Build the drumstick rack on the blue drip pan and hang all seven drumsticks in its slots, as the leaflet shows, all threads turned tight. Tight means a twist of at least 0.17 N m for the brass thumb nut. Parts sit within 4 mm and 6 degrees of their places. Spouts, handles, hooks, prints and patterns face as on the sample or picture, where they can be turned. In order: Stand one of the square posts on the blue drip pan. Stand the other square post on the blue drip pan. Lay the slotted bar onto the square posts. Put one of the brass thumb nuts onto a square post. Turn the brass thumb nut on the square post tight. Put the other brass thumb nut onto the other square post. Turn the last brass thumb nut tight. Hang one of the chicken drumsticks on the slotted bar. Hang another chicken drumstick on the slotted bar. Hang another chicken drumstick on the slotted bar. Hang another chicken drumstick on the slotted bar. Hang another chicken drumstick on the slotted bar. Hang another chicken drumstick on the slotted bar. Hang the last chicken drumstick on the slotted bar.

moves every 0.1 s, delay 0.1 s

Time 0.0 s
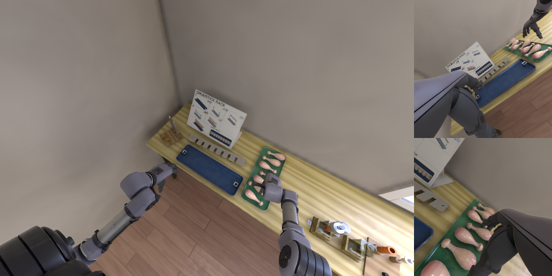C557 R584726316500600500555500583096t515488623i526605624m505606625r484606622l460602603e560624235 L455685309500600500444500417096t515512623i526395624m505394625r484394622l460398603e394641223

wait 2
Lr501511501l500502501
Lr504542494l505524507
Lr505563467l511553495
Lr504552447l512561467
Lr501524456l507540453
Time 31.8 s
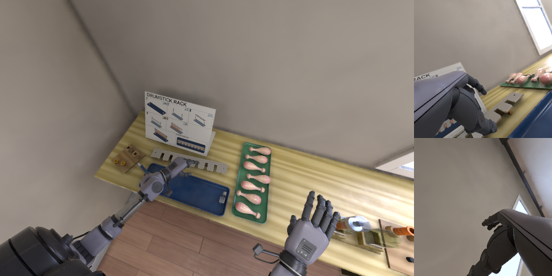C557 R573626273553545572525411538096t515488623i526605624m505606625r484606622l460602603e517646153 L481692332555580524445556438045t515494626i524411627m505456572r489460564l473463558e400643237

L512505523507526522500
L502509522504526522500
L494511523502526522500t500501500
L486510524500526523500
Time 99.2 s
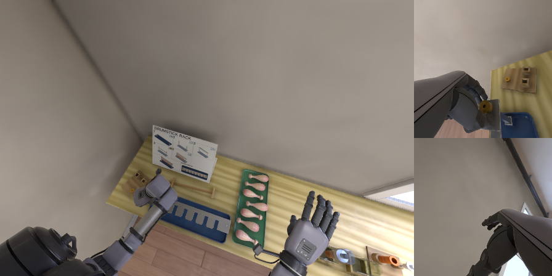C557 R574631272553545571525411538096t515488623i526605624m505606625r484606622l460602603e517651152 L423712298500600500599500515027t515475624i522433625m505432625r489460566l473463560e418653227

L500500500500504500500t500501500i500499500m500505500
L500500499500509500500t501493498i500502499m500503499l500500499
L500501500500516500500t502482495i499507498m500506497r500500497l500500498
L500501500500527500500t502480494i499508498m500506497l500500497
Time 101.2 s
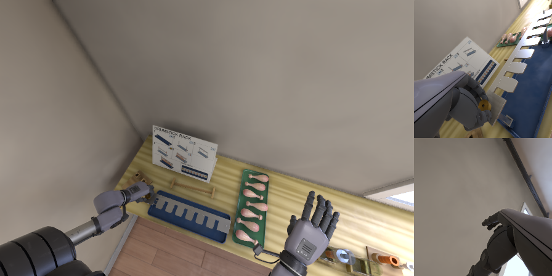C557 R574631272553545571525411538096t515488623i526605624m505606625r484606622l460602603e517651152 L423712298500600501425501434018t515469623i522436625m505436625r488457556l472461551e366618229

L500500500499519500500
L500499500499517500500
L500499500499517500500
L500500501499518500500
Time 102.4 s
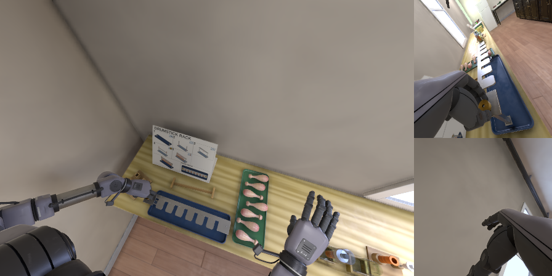C557 R574631272554545571525411538096t515488623i526605624m505606625r484606622l460602603e517651152 L423712298500600500400500507018t515469623i522436625m505436625r488457556l472460551e362609256

L500499500500506500500
L500499500500506500500
L501499500500506500500
L501499500500506500500
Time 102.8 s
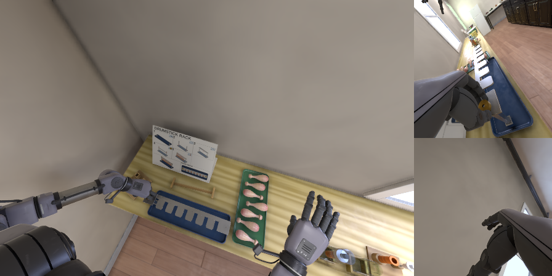C557 R574631272554545571525411538096t515488623i526605624m505606625r484606622l460602603e517651152 L423712298501600500401501516018t516469623i522436625m505436625r488457556l472460550e362611257

L501499500500506500500
L501499500500506500500t501471488m500514493
L500499500499506500500
L500499500500506500500
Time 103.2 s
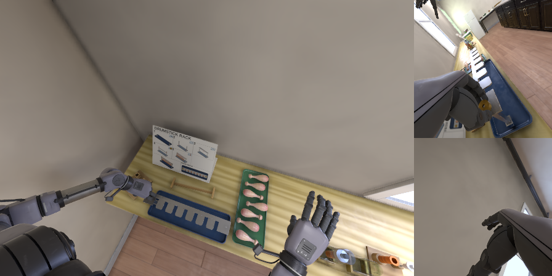C557 R574631272553545571525411538096t515488623i526605624m505606625r484606622l460602603e517651152 L423712298501600500403500524018t516469624i522436625m505437625r488457556l472460550e363612257

L501499500500506500500
L501499500500506500500
L501499500500506500500
L500499500500506500500t499470487
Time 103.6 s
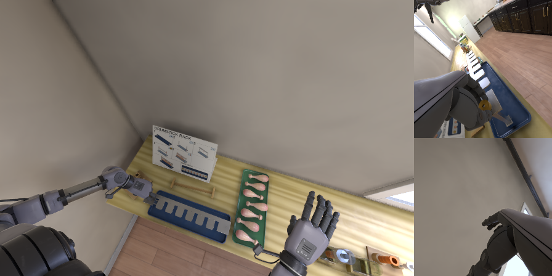C557 R574631272553545571525411538096t515488623i526605624m505606625r484606622l460602603e517651152 L423712298501600500405500532018t517470624i522436625m505437625r488457556l472460550e364614258

L500499500500507500500
L501499500500507500500
L500499500500506500500
L500499500500506500500
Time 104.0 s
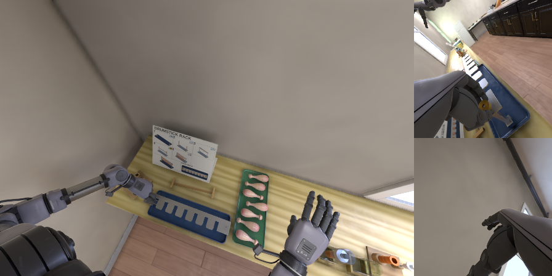C557 R574631272553545571525411538096t515488623i526605624m505606625r484606622l460602603e517651152 L423712298500600500409500541018t517470624i522436625m505437624r488457556l472460550e366615258

L501499500500507500500
L501499500500507500500
L500500500500498500500
hold
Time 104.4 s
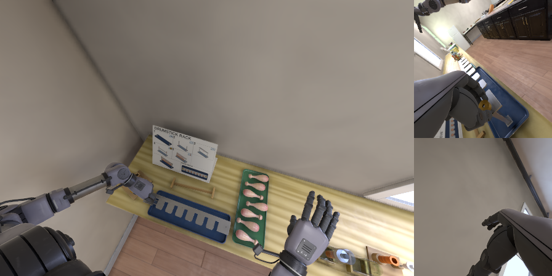C557 R574631272553545571525411538096t515488623i526605624m505606625r484606622l460602603e517651152 L423712298500600500413500549018t517470624i522436625m505437624r488457556l472460550e367617258

hold
Lt498470487
hold
Lt498483494i499509497m500508496
L500499500t500498500i500501500m500501500
L500498500t501500500i500499500m500499500
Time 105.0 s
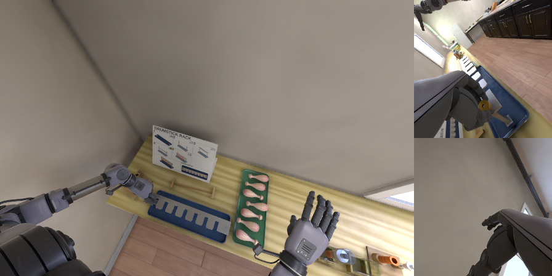C557 R574631272553545571525411538096t515488623i526605624m505606625r484606622l460602603e517651152 L423712298500600500410500544019t515470624i522436625m505436625r488457556l472460550e366616258

L500498500t501500500
L500493501500500500500t500500499i500499500m500499500
L499482502i500499500
L499481508501494503500t499504500i500496500m500496500
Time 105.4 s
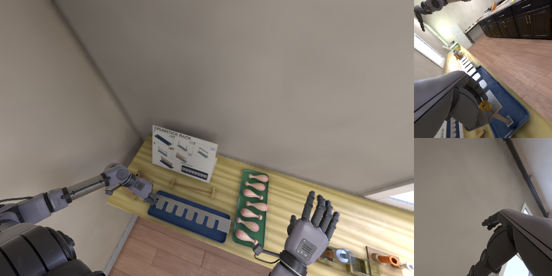C557 R574631272553545571525411538096t515488623i526605624m505606625r484606622l460602603e517651152 L423711298501600500410500545023t516472624i522435625m505434625r488457556l472460550e365614259

L499493519501483507500t499506500i501495500m500495500r500502504l500502504
L498505524501475510500t499505501r500503506l501503505
L494510524501472512500r500502507l501502506
L489512521500470512500i500499500m500499500r500501506l500501505
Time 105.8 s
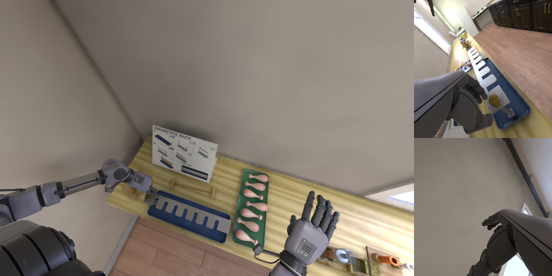C557 R574631272553545571525411538096t515488623i526605624m505606625r484606622l460602603e517651152 L422707305491600500403491524032t515477624i523430625m505430625r488459559l473462553e363609263

L484512516499470511500r500500504l500500504
L481513513499469511500r500500503
L482515509500468510500
L483517506501468508500
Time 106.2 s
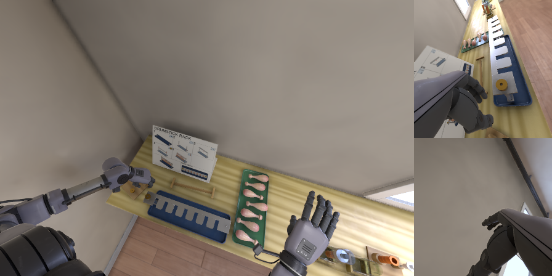C557 R574631272553545571525411538096t515488623i526605624m505606625r484606622l460602603e517651152 L415712313476597491405474480034t515478624i523429625m505429625r489460565l473462559e366616257

L484519505502468507500
L484519504503467506500
L484519503503468505500
L482519503504468505500
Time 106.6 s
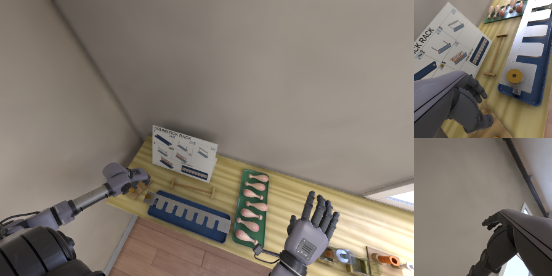C557 R574631272554545571525411538096t515488623i526605624m505606625r484606622l460602603e517651152 L408719315474594480429467438034t515478624i523429625m505429625r489460566l473462559e370624249

L483517503505468504500
L482518501506467504500
L482518501507468504500
L482518500508469503500
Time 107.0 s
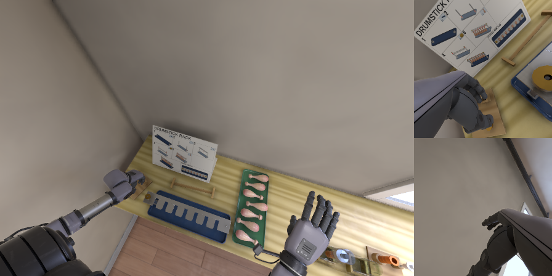C557 R574631272553545571525411538096t515488623i526605624m505606625r484606622l460602603e517651152 L400727316480594474469469410034t515478624i523429625m505429625r489460566l473462559e376631242

L482518500509469502500
L481518499509469501500
L482518499510469501500
L482517499511470500500
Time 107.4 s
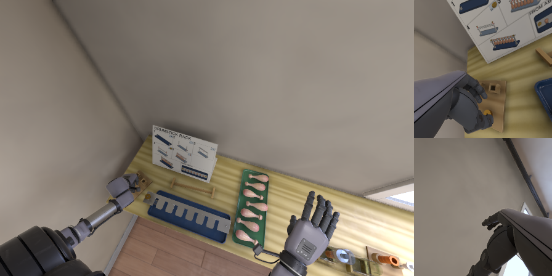C557 R574631272554545571525411538096t515488623i526605624m505606625r484606622l460602603e517651152 L393735316489597478515480403034t515478624i523429625m505429625r489460566l473462559e383637238

L483515499512473499500
L484512499511476498500
L487510500509480498500
L490507500507485499500
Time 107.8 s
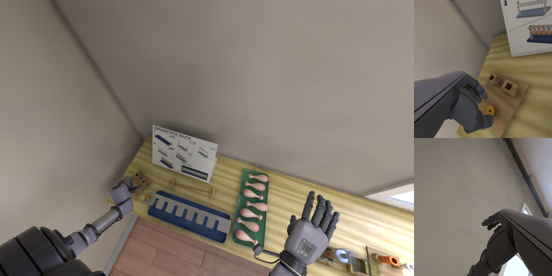C557 R574631272554545571525411538096t515488623i526605624m505606625r484606622l460602603e517651152 L386741317498600492553494415034t515478624i523429625m505429625r489460566l473462559e388641237

L493504500505490499500
L497502500503495499500
L499501500
hold
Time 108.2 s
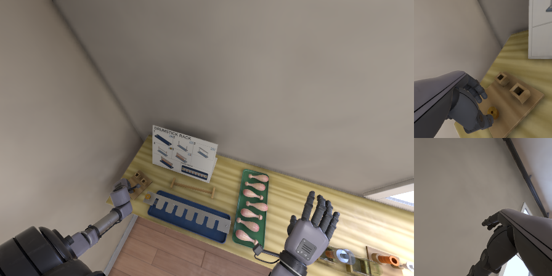C557 R574631272553545571525411538096t515488623i526605624m505606625r484606622l460602603e517651152 L383743317500600500566500425034t515478624i523429625m505429625r489460566l473462559e390642237

hold
hold
L498511499500499500500
L497522498
L499524499501499501500
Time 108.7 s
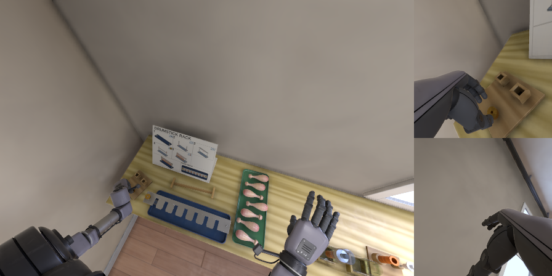C557 R574631272553545571525411538096t515488623i526605624m505606625r484606622l460602603e517651152 L382745317500600500566500425034t515478624i523429625m505429625r489460566l473462559e392643238

L500520500
L500511500500500500500
L500503500
hold
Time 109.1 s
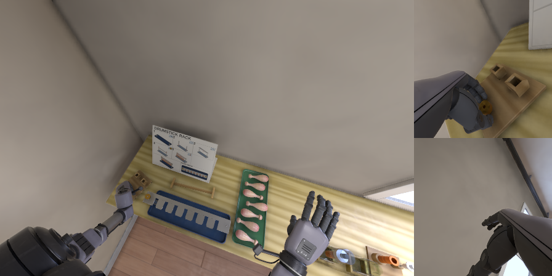C557 R574631272554545571525411538096t515488623i526605624m505606625r484606622l460602603e517651152 L382754317500600500567501426034t515478624i523429625m505429625r489460566l473462559e398647242

hold
Lt500498500i500501500m500501500
Lt500495500i500504500m500505500
Lt500495500i499507500m500508500
Lt500495500i500504500m500504500
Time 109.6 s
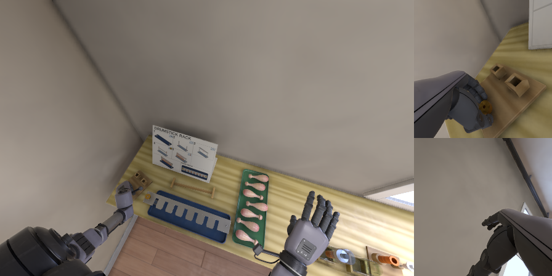C557 R574631272553545571525411538096t515488623i526605624m505606625r484606622l460602603e517651152 L382754317500600500567500425031t515476624i523430625m505430625r489460566l473462559e399647242

Lt500495500i500504500m500505500
Lt500497499i500501500m500501500
Lt501490497i500505499m500505498r500500498l500500499
Lt502483495i499508498m500507497r500500497l500500497
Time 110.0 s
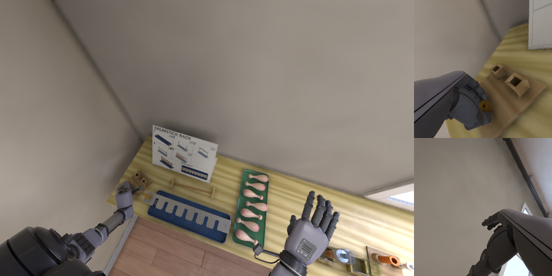C557 R574631272553545571525411538096t515488623i526605624m505606625r484606622l460602603e517651152 L382754317500600500567500425022t515472625i522434625m505436625r489460566l473462559e399647242

Lt502481494i499510497m500508496
L500500500i499511497m500509497r500500497
L500498500i499512497r500500497l500500498
L500486500l500500498
